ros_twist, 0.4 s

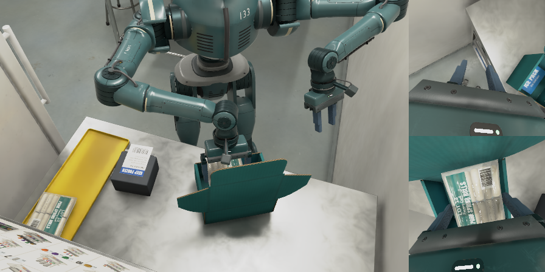R 517 -82 138, 27 -1 -96, -1 -100 1, 110. L 434 246 183, 38 14 -92, 34 -94 0, 44. Base. Camera 1003 -237 1005, -59 11 -80, 20 98 -1

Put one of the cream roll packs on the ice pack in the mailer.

right_twist: {linear: {x: 0.005, y: 0.062, z: -0.003}, angular: {x: 0.00, y: 0.00, z: 0.00}}
right_gripper: {position: 0.110}
left_twist: {linear: {x: 0.000, y: 0.000, z: 0.000}, angular: {x: 0.00, y: 0.00, z: 0.00}}
left_gripper: {position: 0.044}
cmd_vel: {linear: {x: 0.000, y: 0.000}, angular: {z: 0.000}}
